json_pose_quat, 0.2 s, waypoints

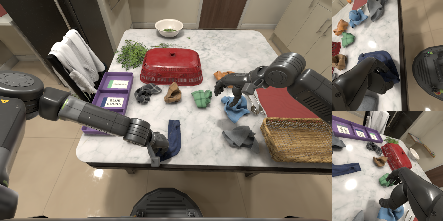R 464 -232 207, 0 0 -100, 82 57 0, 57, tips 15 11 124, 21 82 125, 4 83 125, -13 83 122, -27 85 109. L 302 43 26, -15 25 -96, -48 83 29, 16, tips 15 -31 124, 21 -63 125, 4 -63 125, -13 -63 122, -28 -65 109. Base. Head 0 52. Camera 78 -1 643, 60 0 -80, 0 -100 0
{"right": {"position": [0.464, -0.232, 0.207], "rotation": [0.000, 0.462, 0.887, 0.000], "gripper": 0.057, "thumb": [0.015, 0.011, 0.124], "index": [0.021, 0.082, 0.125], "middle": [0.004, 0.083, 0.125], "ring": [-0.013, 0.083, 0.122], "little": [-0.027, 0.085, 0.109]}, "left": {"position": [0.302, 0.043, 0.026], "rotation": [0.039, 0.255, -0.956, -0.142], "gripper": 0.016, "thumb": [0.015, -0.031, 0.124], "index": [0.021, -0.063, 0.125], "middle": [0.004, -0.063, 0.125], "ring": [-0.013, -0.063, 0.122], "little": [-0.028, -0.065, 0.109]}, "base": [0.000, 0.000, 0.000], "head": [0.001, 0.906]}

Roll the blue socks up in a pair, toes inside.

{"right": {"gripper": 0.056, "ring": [-0.012, 0.083, 0.122], "little": [-0.028, 0.084, 0.109]}, "left": {"position": [0.303, 0.041, 0.023], "rotation": [0.023, 0.257, -0.962, -0.084], "gripper": 0.021, "thumb": [0.015, -0.029, 0.124], "index": [0.021, -0.065, 0.125], "middle": [0.004, -0.065, 0.125], "ring": [-0.013, -0.065, 0.122], "little": [-0.028, -0.068, 0.109]}, "head": [-0.001, 0.904]}
